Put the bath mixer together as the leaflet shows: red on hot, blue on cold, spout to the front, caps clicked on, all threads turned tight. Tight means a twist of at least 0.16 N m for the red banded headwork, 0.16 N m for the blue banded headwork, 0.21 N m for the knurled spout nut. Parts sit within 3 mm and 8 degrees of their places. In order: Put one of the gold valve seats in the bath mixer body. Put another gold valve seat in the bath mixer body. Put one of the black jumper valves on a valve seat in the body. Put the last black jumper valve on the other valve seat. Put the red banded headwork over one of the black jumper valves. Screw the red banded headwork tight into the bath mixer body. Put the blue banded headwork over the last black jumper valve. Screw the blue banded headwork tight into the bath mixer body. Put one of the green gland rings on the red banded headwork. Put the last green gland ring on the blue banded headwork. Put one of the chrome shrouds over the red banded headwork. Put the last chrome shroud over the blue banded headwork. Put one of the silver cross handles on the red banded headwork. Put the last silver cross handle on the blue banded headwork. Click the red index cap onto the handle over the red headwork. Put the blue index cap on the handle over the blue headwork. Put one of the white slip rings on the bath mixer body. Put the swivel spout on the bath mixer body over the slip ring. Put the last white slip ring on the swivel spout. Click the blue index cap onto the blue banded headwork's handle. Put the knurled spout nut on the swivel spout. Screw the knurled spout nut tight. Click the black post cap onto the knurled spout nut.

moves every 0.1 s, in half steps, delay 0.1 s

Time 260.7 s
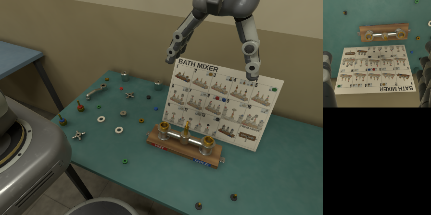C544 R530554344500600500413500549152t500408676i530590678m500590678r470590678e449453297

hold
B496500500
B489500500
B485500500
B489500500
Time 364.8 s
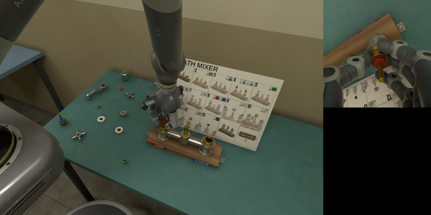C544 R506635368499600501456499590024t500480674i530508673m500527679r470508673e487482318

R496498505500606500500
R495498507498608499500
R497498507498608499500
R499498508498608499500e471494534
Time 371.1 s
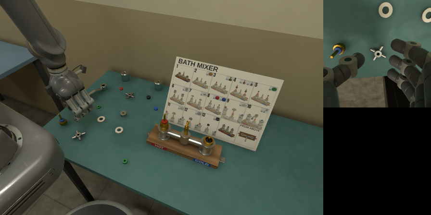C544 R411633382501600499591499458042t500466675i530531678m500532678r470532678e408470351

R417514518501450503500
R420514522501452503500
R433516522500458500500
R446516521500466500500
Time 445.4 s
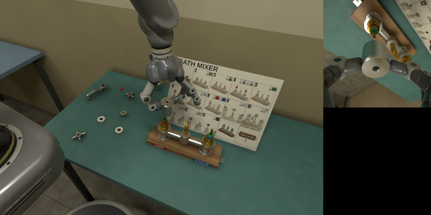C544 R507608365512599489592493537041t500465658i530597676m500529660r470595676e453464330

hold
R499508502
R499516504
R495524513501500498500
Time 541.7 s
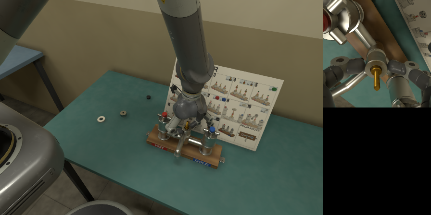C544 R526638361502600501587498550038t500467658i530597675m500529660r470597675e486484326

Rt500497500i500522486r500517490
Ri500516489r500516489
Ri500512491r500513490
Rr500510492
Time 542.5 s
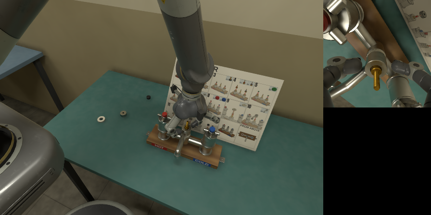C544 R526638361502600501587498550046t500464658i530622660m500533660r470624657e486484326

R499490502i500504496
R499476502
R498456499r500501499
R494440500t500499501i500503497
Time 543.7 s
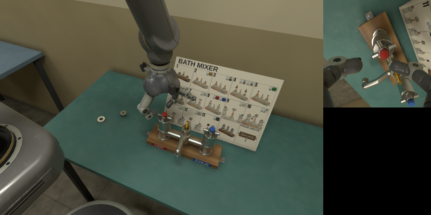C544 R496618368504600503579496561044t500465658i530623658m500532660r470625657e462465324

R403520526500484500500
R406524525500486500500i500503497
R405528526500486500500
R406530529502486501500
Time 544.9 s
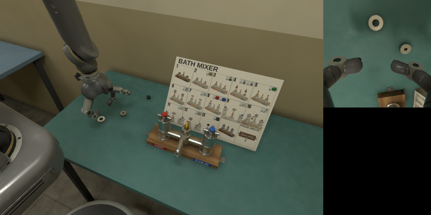C544 R439640390504600505555493583044t500465658i530623659m500532660r470625657e434475357

R459562531502492501500
R477558521502494501500
R492544510
R497528503
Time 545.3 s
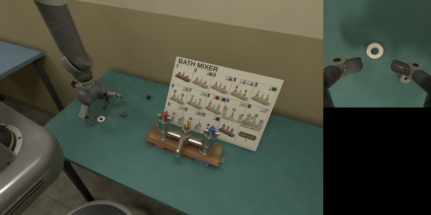C544 R431655396504600506550493586044t500465658i530622659m500532660r470625657e425489371

R498512499
hold
R502500501
hold
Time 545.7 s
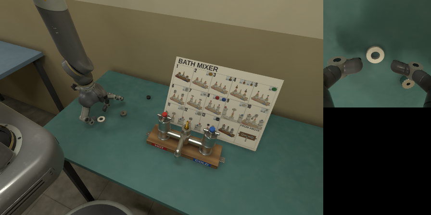C544 R431656396504600507550492586044t500465658i530622659m500532660r470625657e424491372

hold
R501506498
R501514498
R500524500
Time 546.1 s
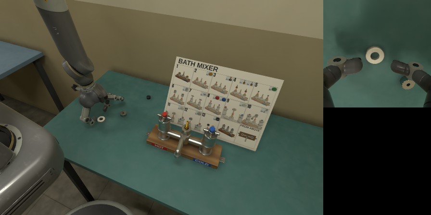C544 R431657396504600507550492586044t500465658i530622659m500532660r470625657e425491372

R502530501
R502524501
R500516500
hold
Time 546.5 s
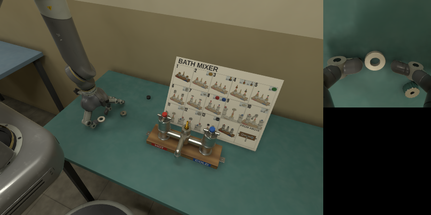C544 R431663396504600507550492586044t500465658i530623659m500532660r470625657e424497376

hold
R500500500t500506500i500502498m500496500
Rt500507500
Rm500496500
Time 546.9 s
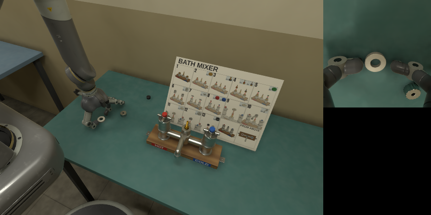C544 R431663396504600507550492586038t500468658i530622660m500530660r470625657e424497376

Rt500504500m500496500
Rt500503500m500496500
Rm500496500
Rt500503500m500496501
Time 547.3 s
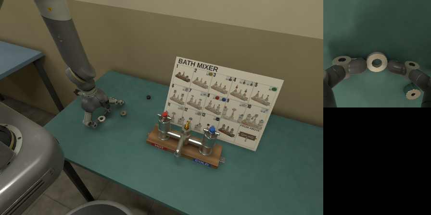C544 R431663396504600507550492586030t500472658i530621660m500525660r470625657e424497376

Rt500503500m500496501
Rt500499500m500499500
Rt500501499i500502498m500497498r500498502
Rt500501498i500499500m500496497r500493506
Rt500503498i500498502m500495498
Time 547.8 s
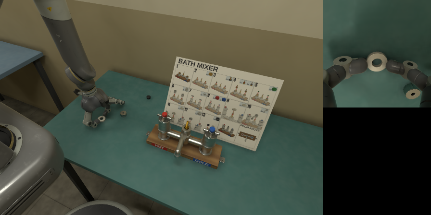C544 R431663396504600507550492586028t500472658i530621660m500524660r470624657e424497376

Ri500498502r500493506
Rt500504499i500499500r500493505
Ri500498501m500494498r500493505
Rt500505499i500497502m500493498r500494504
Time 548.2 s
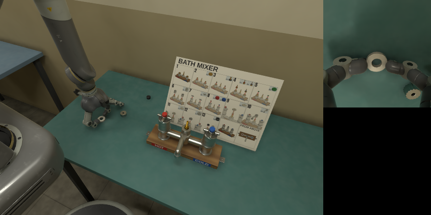C544 R431663396504600507550492586027t500473658i530616664m500524660r470615665e424497376

R500496500t500505498i500492505m500492497r500492505
R500488500t500506498i500492505m500491497r500492505
R500482500i500492505m500490496r500492505
R502476501t500506497i500492505r500492505
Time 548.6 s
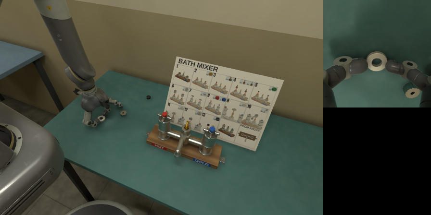C544 R431662396504600507550492586027t500473658i530609669m500524660r470606670e424495375

R506460500i500492505m500489495r500493504
R517444496500502500500i500492505
R537434489500506500500i500493503r500497501
R556430484500508500500r500497501
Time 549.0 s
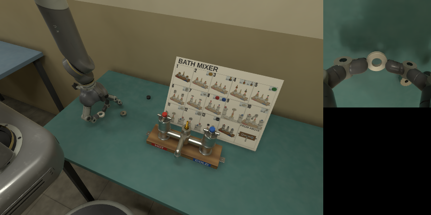C544 R434651396504600507551492586027t500473658i530600674m500523660r470599675e428485367

R572434477499510502500
R581442470497512501500i500498501r500497501
R585450465498512499500
R584454463500514500500e564466433
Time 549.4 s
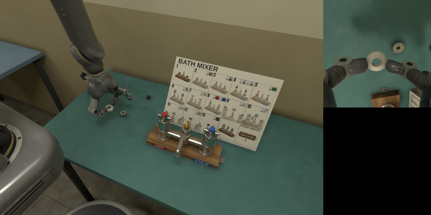C544 R448639391505600507557492582027t500473658i530596675m500523660r470596676e439476356

R585456461500514500500
R586458457500512500500
R586460459499512502500
R586462459497514501500
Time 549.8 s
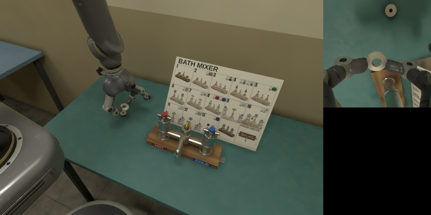C544 R469627381505600506566492575027t500473658i530595676m500523660r470595676e454467337

R588462458498514499500
R587464460500512500500
R588466458500512500500
R592468460500514500500
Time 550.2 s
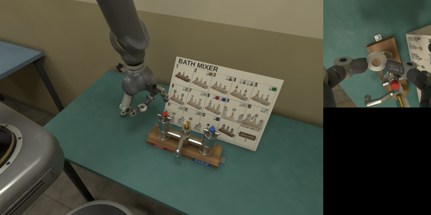C544 R489619371506600506573492568027t500473658i530595676m500523660r470595676e460464324

R591470461500514500500
R593474462498512499500
R594480465498512499500
R594488471500514500500
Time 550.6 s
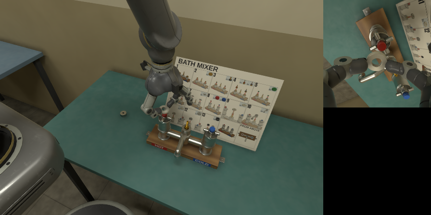C544 R507613363506600505579492561027t500473658i530595676m500523660r470595676e464464317

R582500479500512500500
R566512486499508497500
R542518493499504497500
R518518499501502498500
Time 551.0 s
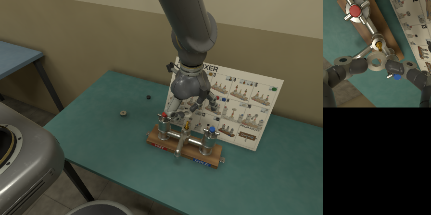C544 R526614358506600504584493554027t500473658i530595676m500523660r470595676e474469315

R507512499
hold
hold
hold
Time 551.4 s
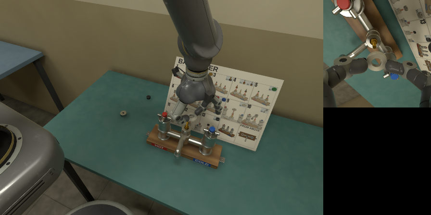C544 R528616358507600504584492554027t500473658i530595676m500523660r470595676e475470316

R497506503
R496514505498500499500
R492522510
R488526513497500501500
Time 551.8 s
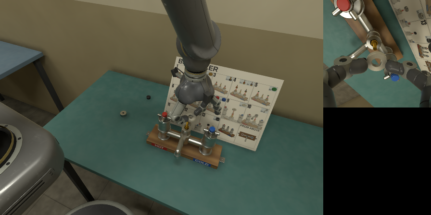C544 R527618358507600504584492554027t500473658i530595676m500523660r470595676e476471318

R490526509497500501500
R497522503
R500520500
R500520500
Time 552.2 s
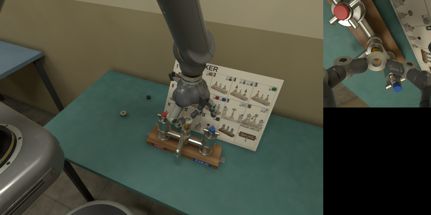C544 R526623360507600502584493554027t500473658i530595676m500523660r470595676e478474321

R500524500
R500530500
R500526500
R500520500
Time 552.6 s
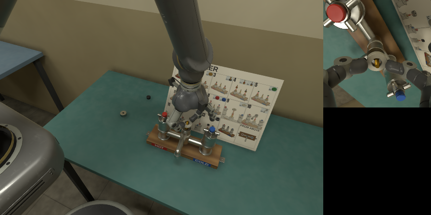C544 R526629360506600502584493554027t500473658i530595676m500523660r470595676e481478324

R500516500e511510500
R500512500
hold
hold
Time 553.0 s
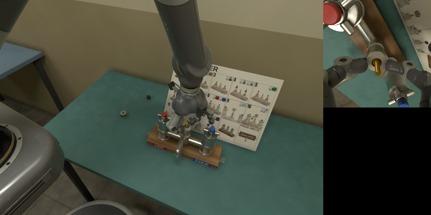C544 R526632360507600502584493554027t500473658i530595676m500523660r470595676e482479324

hold
R500502500t500505498m500492496
Rt500502500m500497499
Rt500499500m500501500
Rt500497500m500502500
Rt500496500m500504500
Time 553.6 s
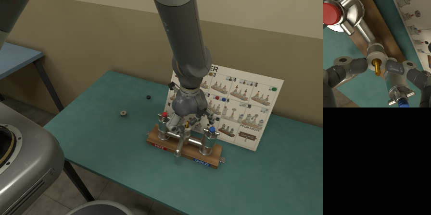C544 R526632360507600502584493554028t500472658i530595676m500524660r470595676e482479324

Rt500495500m500505500
Rt500494500i500515492m500508500r500514493
Ri500520489m500506500r500520489
Ri500520488r500522486
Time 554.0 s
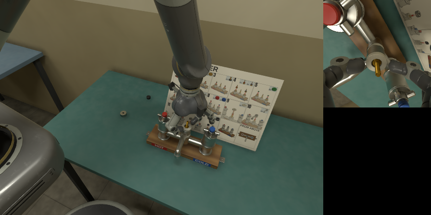C544 R526633360507600502584493554039t500467658i530602673m500530660r470601673e482479324

Ri500516489r500516489
Ri500511491r500512491
Ri500508493r500507494
Rr500503497
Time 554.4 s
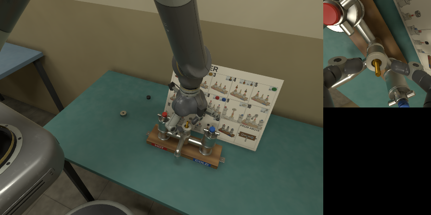C544 R526632360507600502584493554044t500465658i530622659m500532660r470624658e482479324

Rr500501499
Rr500505496
Rr500505496
R498492499r500503497
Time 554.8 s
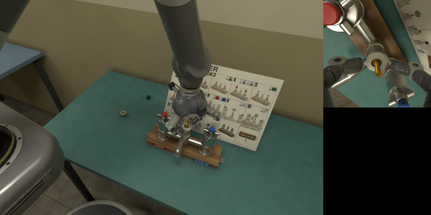C544 R526632360507600502584493554044t500465658i530624657m500533660r470624657e482479324

R500482500
R504472495r500501499
R511464489t500506500m500496500r500502498
R526462478499498502500t500507500m500495500
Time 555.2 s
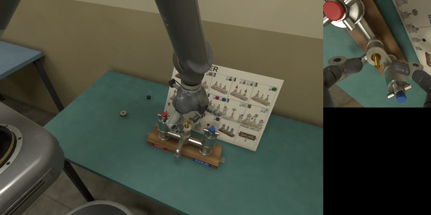C544 R527627359507600502584493554043t500466658i530624657m500532660r470623659e480476321

R542462470m500495500
R556464469499498504500t500504500m500495500
R562466474500496504500t500499500m500499500
R561476484500496504500t500501499i500498502m500496499r500501499
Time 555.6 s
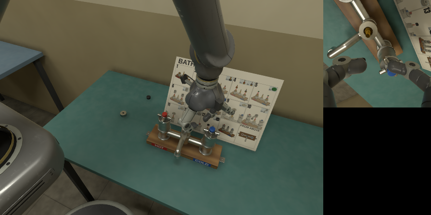C544 R538618352505600502583495556031t500471658i530624657m500526660r470622660e482475313

R551490492t500498500i500501500m500499500r500503497
R534502501499498502500t500501499i500498502m500496499r500502498
R518508503t500502500i500501499m500500501r500504497
R508506501t500502499i500499500m500497499r500503497
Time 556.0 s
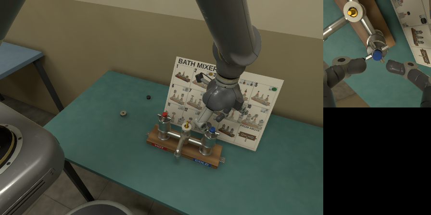C544 R546618352502600502582497557029t500471658i530622659m500524660r470621660e487479312

Rt500502500i500503497m500501500r500503497
Ri500505496r500502498
Ri500505496m500501501
hold
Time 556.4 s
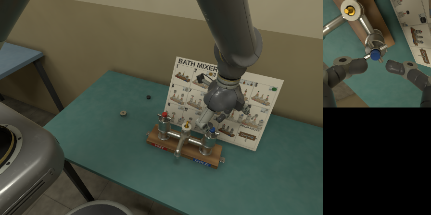C544 R547618352503600502582497557028t500473658i530624658m500524660r470624657e487479312

R498506499
R498514499
R500520500
R502524501
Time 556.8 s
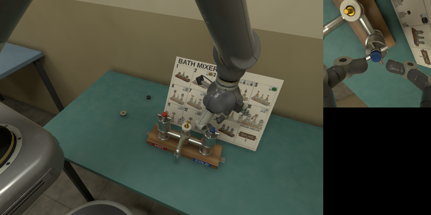C544 R547621352503600502582497557028t500473658i530624658m500524660r470624657e488480313

R500520500
R500514500
hold
hold
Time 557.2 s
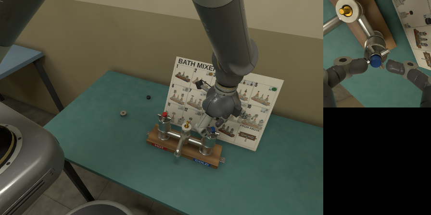C544 R547624352503600502582497557028t500473658i530623658m500524660r470624657e489482313

Rt500504500m500496500
Rt500505500m500495500
Rm500495500
Rt500504500m500495500
Rm500495500
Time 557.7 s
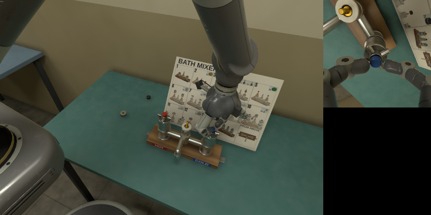C544 R547624352503600502582496557019t500477658i530623658m500520660r470624657e489482313

Rt500503500m500495500
Rt500503500m500495500
Rt500504500m500495500
Rt500500499m500499499
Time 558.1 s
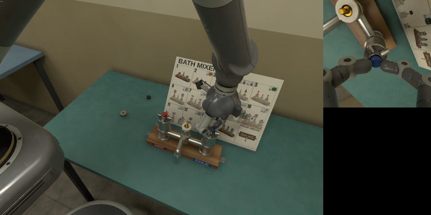C544 R547624352503600502582496557011t500480659i530623658m500515661r470624657e489482313

Rt500501498i500499500m500496497r500498502
Rt500502498i500497503m500495497r500493506
Rt500503499i500495504m500495498
Rt500503499i500496503r500492506
Rt500504499i500495504m500494498r500492506
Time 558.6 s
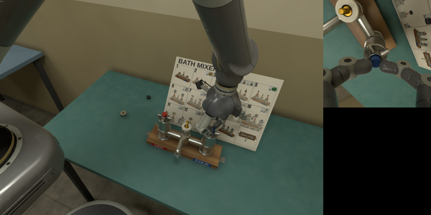C544 R547624352503600502582496557010t500480657i530619662m500514660r470620661e489482313

Rt500504498i500492506m500493497r500492506
Rt500505498i500492506m500492496r500492505
R500496500r500492505
R500490500i500495503r500492505
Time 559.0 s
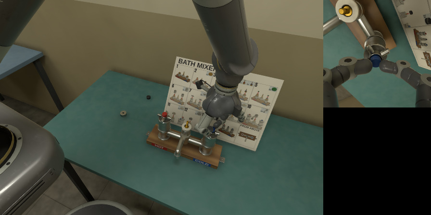C544 R547624352503600502582496557010t500480658i530612668m500514660r470611668e489482313

R500486500r500492505
R498482499i500497502r500492504
R501474498497500503500i500496502
R503470497496500505500
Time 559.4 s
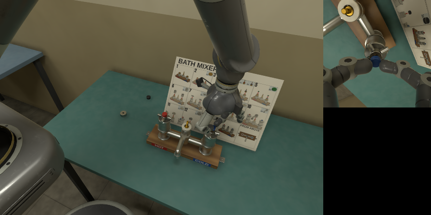C544 R547620351503600502582497557010t500480658i530607671m500514660r470599674e487480313

R504476500496500505500r500496502
R503486499498500506500i500496502
R503494499499500504500
Ri500495502
